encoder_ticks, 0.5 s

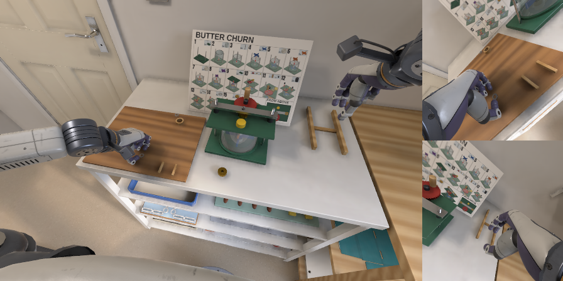R joints 133 53 -122 119 78 -67 72, 531 -222 232, 0 0 -100, 100 -8 0, 36, tips 15 22 124, 23 72 126, 6 72 125, -10 41 66, -21 39 59. L joints 42 86 -65 129 45 -45 48, 433 323 13, 0 0 -100, -98 21 0, 15, tips 17 -26 106, 18 -68 107, 6 -44 74, -10 -40 66, -21 -39 60. Torso joints 645. Base. Head 12 51. Camera 125 16 531, 62 13 -77, 21 -98 0
3556,2651,657,3401,2933,1289,2864,36,15,22,124,23,72,126,6,72,125,-10,41,66,-21,39,59,2526,3029,1303,3521,2556,1534,2591,15,17,-26,106,18,-68,107,6,-44,74,-10,-40,66,-21,-39,60,645,0,0,2048,2184,2623

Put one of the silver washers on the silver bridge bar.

3555,2650,658,3400,2934,1289,2864,36,15,22,124,23,72,125,6,72,125,-10,41,66,-21,39,59,2516,3022,1297,3514,2537,1542,2601,10,17,-31,107,18,-63,108,6,-44,74,-10,-40,66,-21,-39,60,645,0,0,2048,2184,2623
